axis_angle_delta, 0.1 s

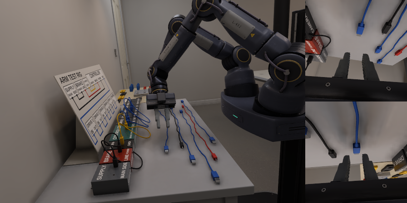R 470 -467 46, 1 -66 -75, 100 0 0, 24. L 476 118 101, 1 62 -78, -100 -5 -6, 24. Base. Camera 505 812 371, 0 -97 -25, -99 2 -10

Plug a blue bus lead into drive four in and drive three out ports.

right position: 0.0 0.0 0.0; rotation: -0.90 0.36 -0.26 0.1
left position: -0.4 -1.0 -2.5; rotation: 0.64 0.60 -0.48 5.2
base: 0.0 0.0 0.0
